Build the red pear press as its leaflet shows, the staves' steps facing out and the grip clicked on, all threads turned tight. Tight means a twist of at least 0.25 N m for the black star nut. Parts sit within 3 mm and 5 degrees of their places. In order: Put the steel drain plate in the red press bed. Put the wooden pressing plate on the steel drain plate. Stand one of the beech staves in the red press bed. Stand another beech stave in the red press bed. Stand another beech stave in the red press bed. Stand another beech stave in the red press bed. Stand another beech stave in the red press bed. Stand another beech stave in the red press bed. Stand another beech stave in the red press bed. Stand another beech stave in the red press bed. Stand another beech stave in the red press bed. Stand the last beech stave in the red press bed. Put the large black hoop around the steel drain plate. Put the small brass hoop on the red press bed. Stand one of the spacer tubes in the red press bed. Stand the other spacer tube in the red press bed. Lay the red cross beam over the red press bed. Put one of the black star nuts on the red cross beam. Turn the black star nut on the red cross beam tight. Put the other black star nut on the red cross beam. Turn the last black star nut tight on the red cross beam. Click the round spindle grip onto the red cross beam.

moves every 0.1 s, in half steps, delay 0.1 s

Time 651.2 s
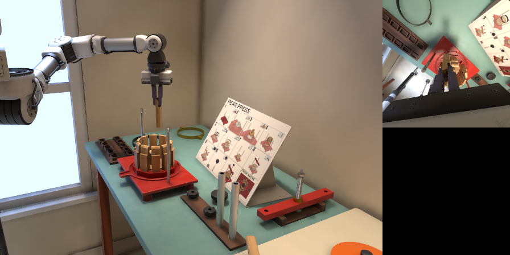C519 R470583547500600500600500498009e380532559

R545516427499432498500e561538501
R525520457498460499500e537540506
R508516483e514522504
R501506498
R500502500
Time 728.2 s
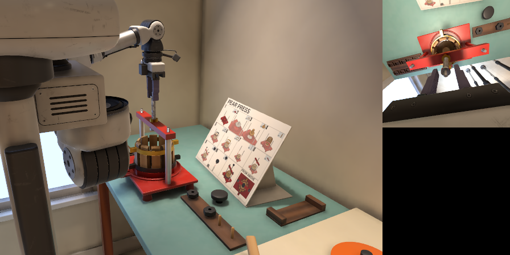C519 R467572524500600499547500412038e407538461

R508438491500496500500
R528432467502484499500
R552454441502472499500e509476495
R568498424500462500500e501494498
R574538418500458500500
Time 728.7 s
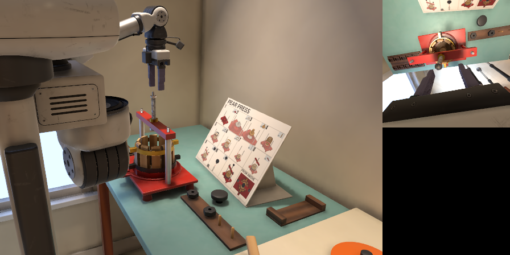C519 R473560518500600500556500417058e410532460

R574568416499458498500
R572582417499458498500
R569592420499460498500e504528515
R566596425499462498500e510534522
R556606436499466498500
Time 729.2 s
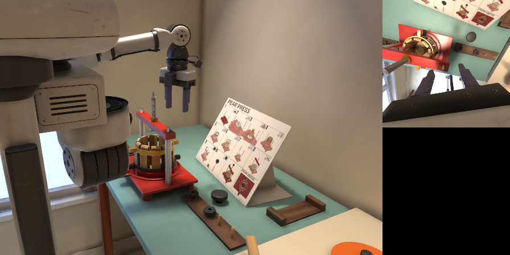C519 R491576496499600501583501444058e410534461

R545614447499472498500
R533624461499480498500
R524630474499488498500
R513634486499494498500
R506630492499496498500
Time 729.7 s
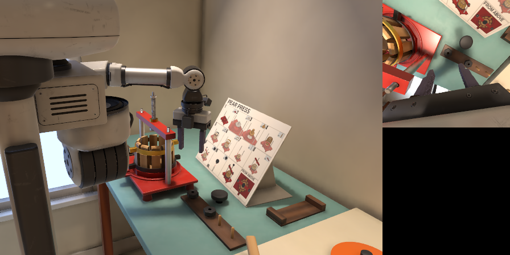C519 R502607484500600501593501464058e413545467

R501614498
R500592500500500500500
R499556502
R498526501
R500508500
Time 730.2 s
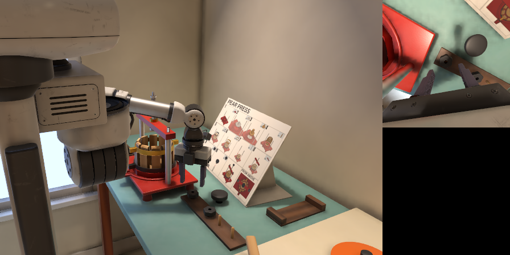C519 R503634483500600500594500465058e415557470

hold
hold
hold
hold
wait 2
R502522506e503520503
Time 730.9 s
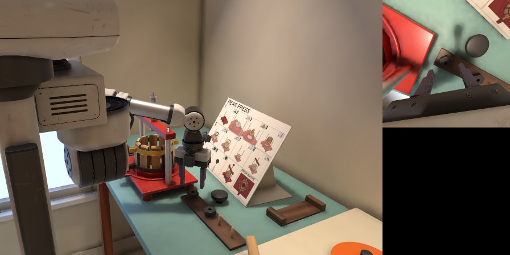C519 R503635483500600500594500465058e415557470

R503544512
R505552509
R503544503
R500526500
hold
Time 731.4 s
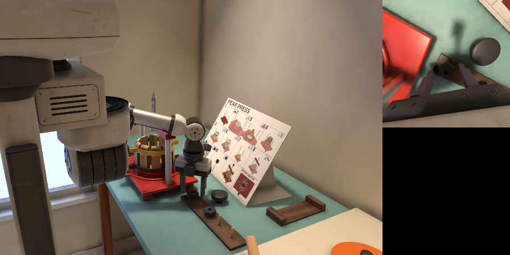C519 R504645484500600500594500465058e416563472

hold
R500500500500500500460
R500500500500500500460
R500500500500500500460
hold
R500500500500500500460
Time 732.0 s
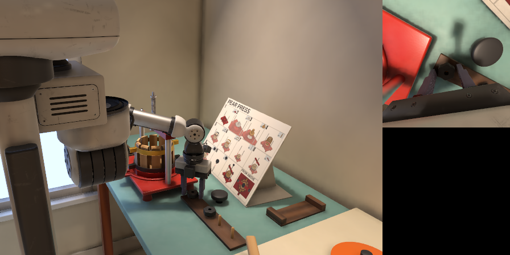C519 R504645484500600500594500465043e416564472

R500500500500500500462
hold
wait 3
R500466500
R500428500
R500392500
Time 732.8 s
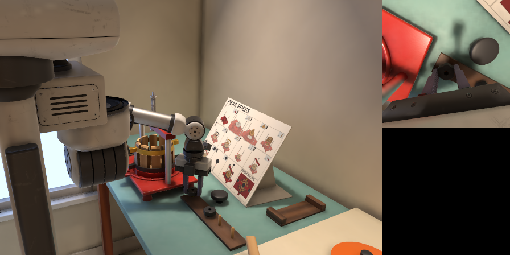C519 R504638484500600500594500465037e416560471

R500374500500498500500
R499372511500490500500
R495382526498476501500
R487402564498446501500
R478420598500418500500e507466494
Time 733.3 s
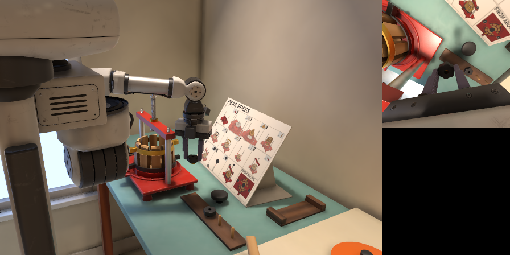C519 R503610488500600500597500477036e414547468

R469432615500400500500e511468495
R460434615500394500500e515464496
R452438614502392499500
R447440611504392499500
R439444605502392499500
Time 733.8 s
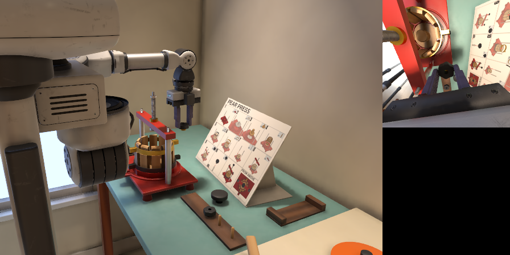C519 R493592517500600500577500564036e418537467

R431446601502392499500
R424454597502392499500
R416460593502392499500e522508512
R410474586502392499500e520522517
R407492581502396499500
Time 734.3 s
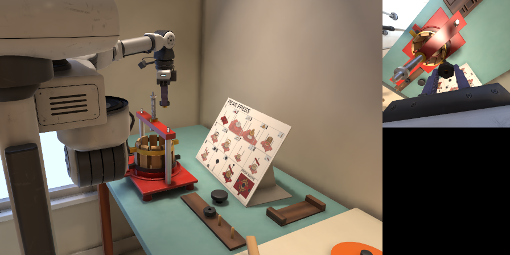C519 R474580543501600500490500599036e424533468

R415510566502410499500
R431524549501430502500
R458526529501460502500
R483518513501484502500
R497510503
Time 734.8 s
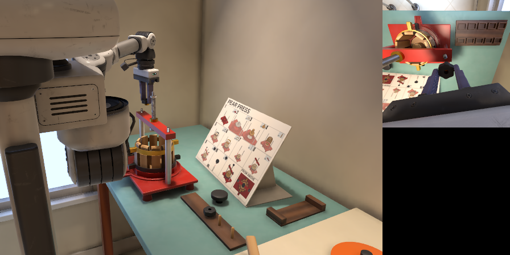C519 R458584556500600500434500575036e428538471

hold
hold
hold
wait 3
R492502494
R486502487
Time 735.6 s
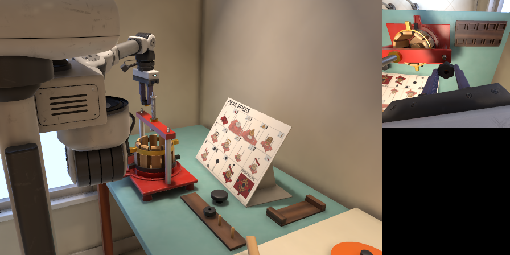C519 R457585556500600500433500575036e427538471

R481502485
R483502484499500498500
R488502489
R494502495
R498508499
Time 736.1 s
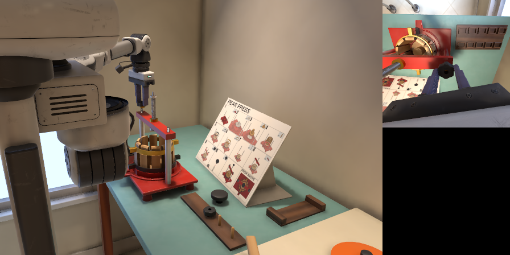C519 R454585553501600500433500574036e421538469

R499516498
R500520500
R500520500
R500514500
hold
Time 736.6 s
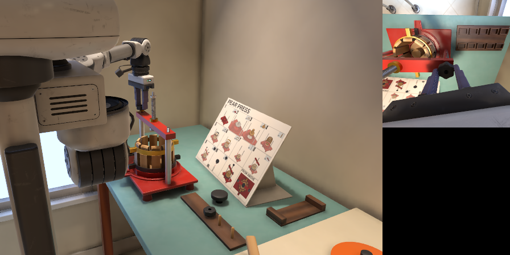C519 R453589553500600500433500574036e420539469

hold
R502506499500546500500
R502506499500594500500
R502506499501616502500
R502506499501618502500
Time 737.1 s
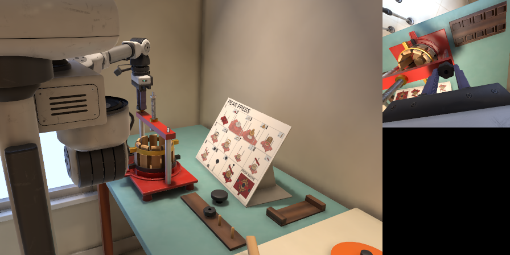C519 R453589553501600500469500595036e420540469

R502506499501618502500
R502504499501618502500
R502504499501618502500
R502504499501618502500
R502504499501620502500
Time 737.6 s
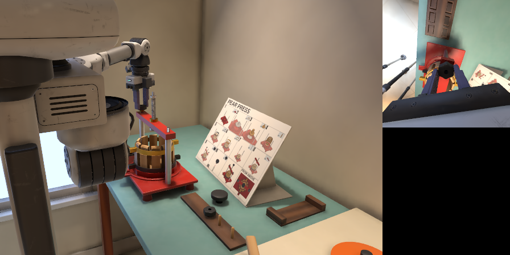C519 R453589553501600500567500574036e419542469

R502504499501620502500
R502504499501618502500
R502504499501618504500
R502504499501618504500
R502504499501620504500
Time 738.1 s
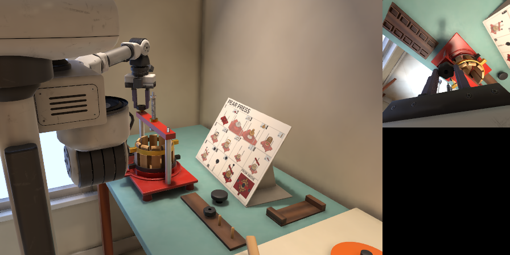C519 R453589553501600500598499478036e418544469

R502504499499620504500
R500502500499618504500
R502502499501618504500
R502502499501618504500
R502502499501618504500
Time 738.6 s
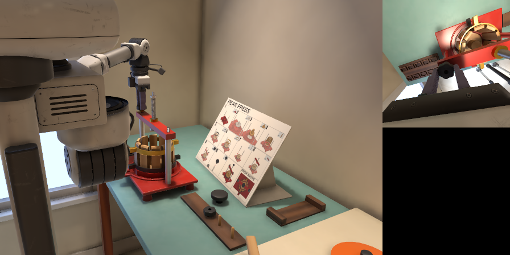C519 R453589553501600499529499404036e419546470

R502502499501618504500
R502502501503620503500
R502502501502620501500
R502502501501618502500
R502502499501618502500
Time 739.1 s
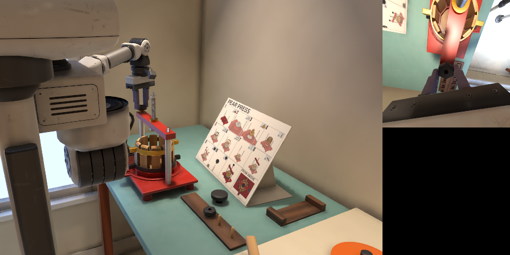C519 R453589553501600500431500428036e419547470

R502502499501618502500
R502502499501612502516
R502502499501580502500
R502500499501544502500
hold
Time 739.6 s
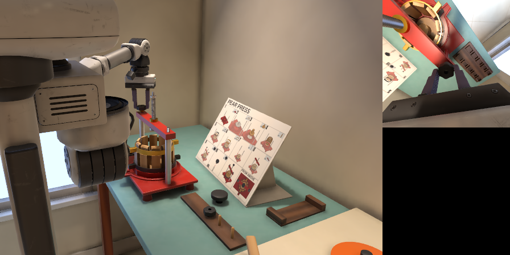C519 R453589553501600500400501507036e419548470

R502500499501506502500
hold
hold
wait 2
R500500500500452500500
R500500500501404498500
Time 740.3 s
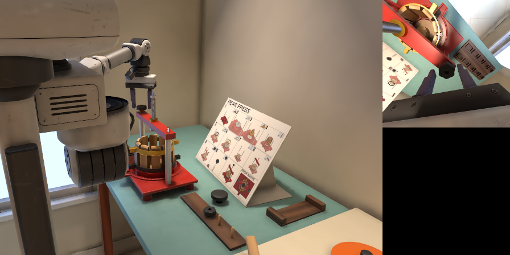C519 R453589553500600500401500511052e419548470

R498500501501384498500
R498502501499382498500
R498502501499382498500
R500500500499382498500
R500498500501382498500
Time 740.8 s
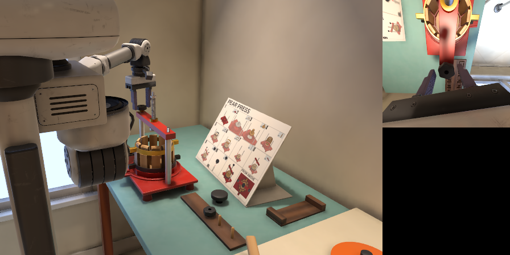C519 R453589553500600500443500418052e419546470

R502500499501382498500
R500500500499382498500
R498500501499382498500
R500500500500382500500
R500500500502382499500
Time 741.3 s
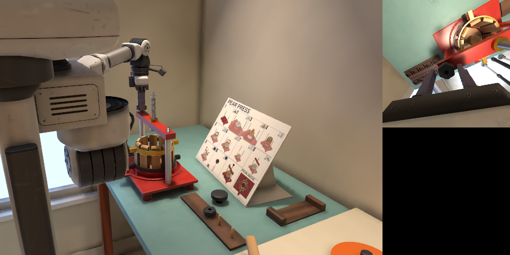C519 R453589553500600500544500410052e419545470

R500500500501382498500
R500500500501380498500
R500500500499380498500
R500500500499382498500
R500500500501382498500
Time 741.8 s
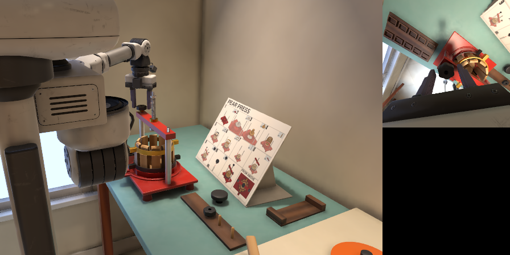C519 R453589553500600500599500485052e419544470

R500500500501382498500
R500500500499382498500
R500500500499382498500
R500500500500382500500e502498499
R500500500500382500500
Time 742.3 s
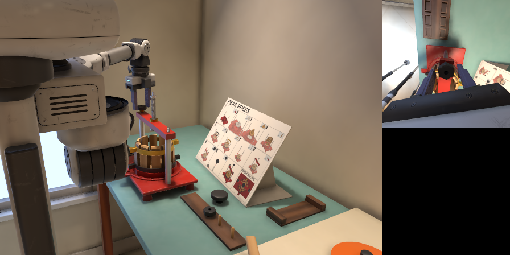C519 R453589553501600500561500580052e419542469

R500500500501382498500
R500500500501382498460
R498500499499382498460
R500500500499398498460
R500500500500476500460
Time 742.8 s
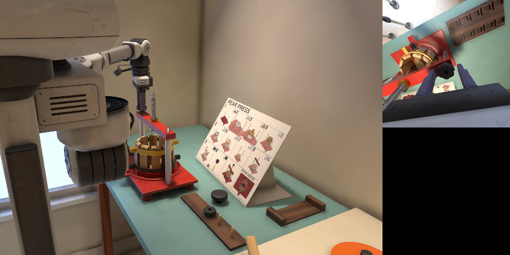C519 R453589553500600500459500591051e419540469

R501500502501562502462
R501500502501608502500
R500500500501618502500
R500500500501620502500
R500500500501618502500
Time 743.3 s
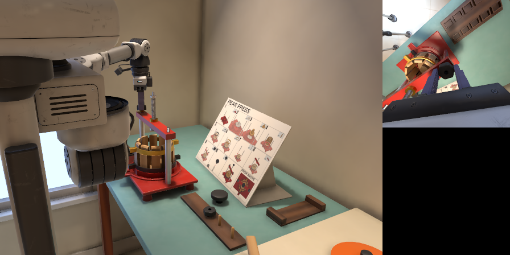C519 R453589553501600500501500600037e419541469

R500500500501618504500
R500500500501618504500
R500500500501618502500
R500500500499616502500
R500500500499616502500
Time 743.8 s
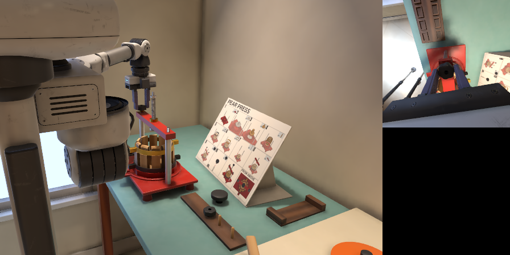C519 R453589553501600500588499547037e419543469

R500500500499618502500
R500500500501618504500
R500500500501618504500
R500500500501618504500
R500500500502618506500
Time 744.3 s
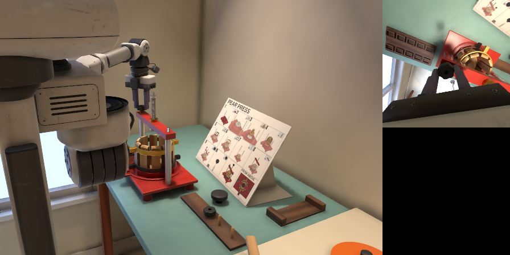C519 R453589553502600500585498447037e418545470

R500500500502618506500
R500500500502618506500
R500500500503618503500
R500500500502618501500
R500500500502616501500
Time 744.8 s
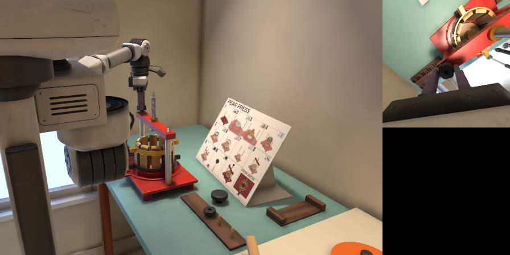C519 R453589553501600499494499400037e419546470

R501500502502616501500
R501500502502618501500
R501500502502618501500
R500500500502618501500
R500500500501612502515
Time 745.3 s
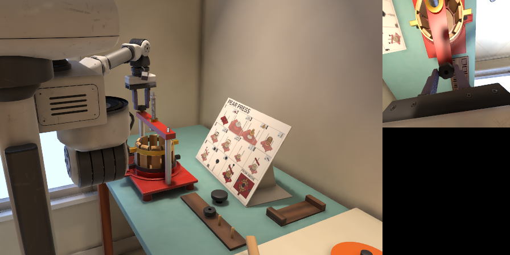C519 R453589553501600499410500456037e419547470

R501500502501578502500
R501500502501540502500
R501500502501516502500
hold
hold
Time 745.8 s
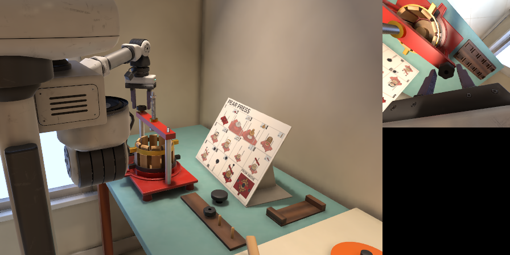C519 R453589553500600500401500514052e419548471

hold
hold
R500500500502452499500
R500500500501404498500
R499500498501382498500
R499500498499380498500
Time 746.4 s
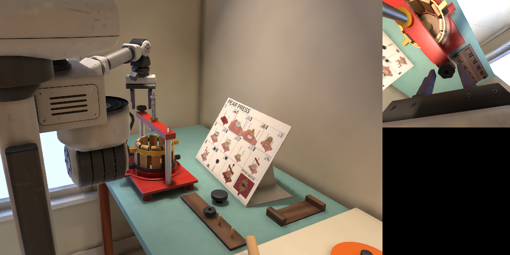C519 R453589553500600501402500482052e418548470

R500500500499380498500
R500500500499382498500
R500500500501382498500
R500500500501382498500
R500500500501380498500
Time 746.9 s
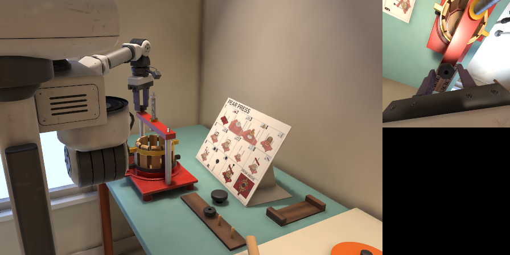C519 R453589553500600500480500402052e418546470

R500500500499380498500
R498500501499382498500
R500500500499382498500
R500500500502380499500
R500500500502380499500
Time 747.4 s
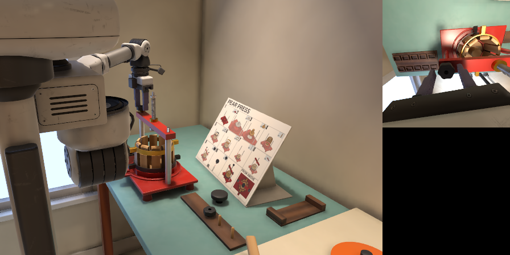C519 R453589553501600500569499428052e419545470

R500500500501382498500
R500500500501382498500
R500500500499380498500
R500498500499380498500
R500498500501382498500
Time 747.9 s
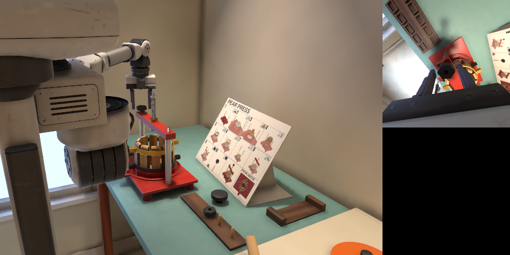C519 R453589553500600500596500527052e419543469

R500500500501382498500e498500499
R500502500499382498500
R500502500499380498500
R500500500499380498500
R500498500501382498460
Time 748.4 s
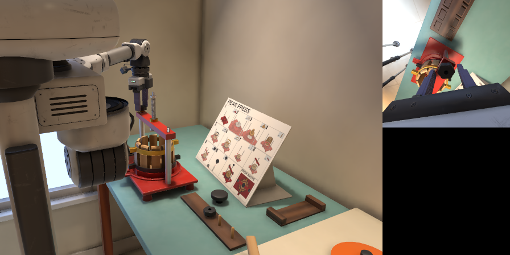C519 R453589553500600500511500599052e419541469

R500498500500382500460
R500500500500396500460
R500500500500476500460
R500502500500562500490
R500502500500608500490
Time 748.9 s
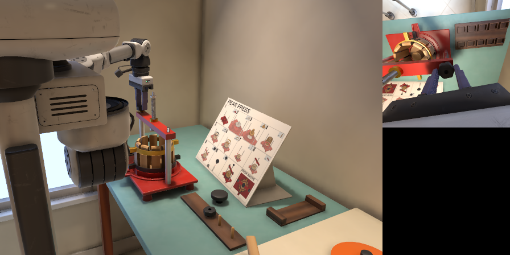C519 R453589553500600500445500583037e420540469

R500502500501618502490
R500502500501618502500
R500502500499618502500
R500502500501618502500
R500502500501618502500
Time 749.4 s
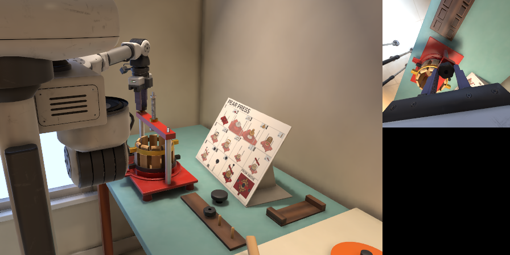C519 R453589553501600500542500591037e419542469

R500502500501618504500
R500502500501616504500
R500502500499616504500
R500502500499618504500
R500502500499618504500
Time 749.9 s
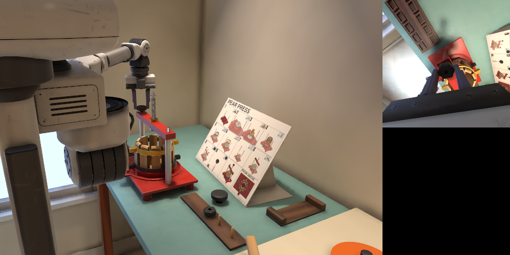C519 R453589553501600501600499508037e418544469

R500502500499618504500
R500502500501618504500
R501502502502618506500
R501502502502618506500
R500502500503618503500
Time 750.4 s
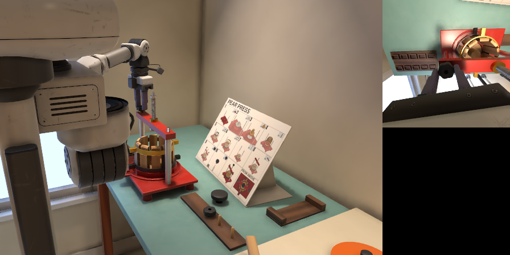C519 R453589553501600499555499417037e419546470

R500502500503618503500
R500502500503618503500
R502502499502618501500
R502502499501618502500
R502502499501618502500
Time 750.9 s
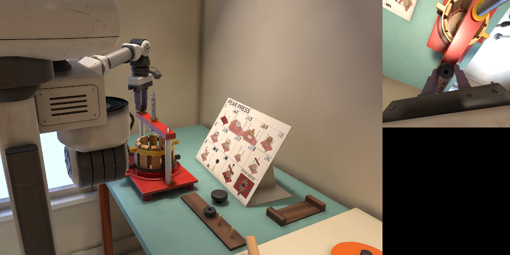C519 R453589553500600500454500411037e419547470

R502502499501618502500
R500502500501616502500
R500502500501610502515
R500502500501578502500
R500502500501542502500
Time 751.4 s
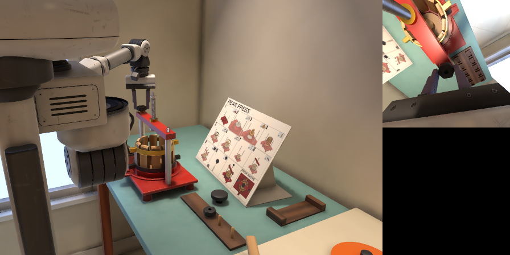C519 R453589553501600500400501494037e418548470

R500502500501516502500
hold
hold
R500498500
hold
hold
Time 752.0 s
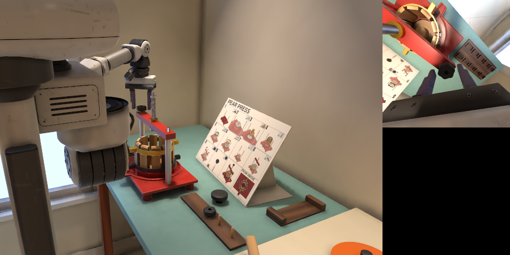C519 R453590553500600500401500513052e418548470

R500500500500452500500
R500500500499404498500
R500500500499384498500
R500500500501382498500
R500500500502382499500
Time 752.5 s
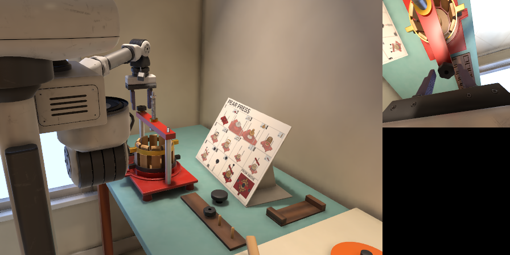C519 R453590553500600500413500451052e419548470

R500500500499382498500
R500500500499380498500
R500500500501380498500
R500500500501382498500
R498500501499382498500
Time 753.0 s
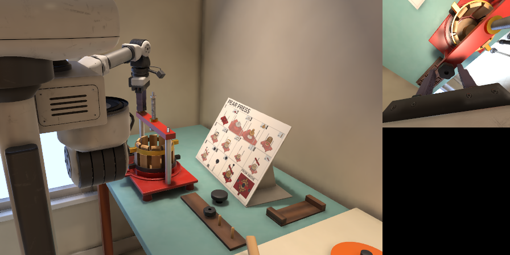C519 R453590553500600500502500400052e419546470

R500500500499382498500
R502500499501382498500
R500500500502382499500
R498500501499380498500
R500500500499380498500
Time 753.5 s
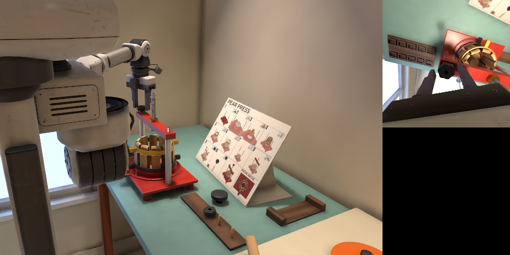C519 R453590553500600500588500453052e419545470

R500500500501382498500
R500500500502382499500
R500500500499382498500
R500500500499382498500e499500498
R500500500499382498500
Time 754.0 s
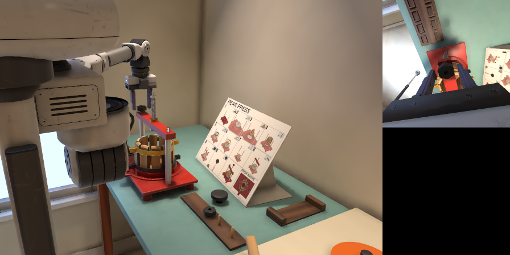C519 R453590553501600500583500555052e419543469

R500500500501380498500
R500498500502380499500
R500500500500382500500
R500500500499382498460
R500500500501382498460
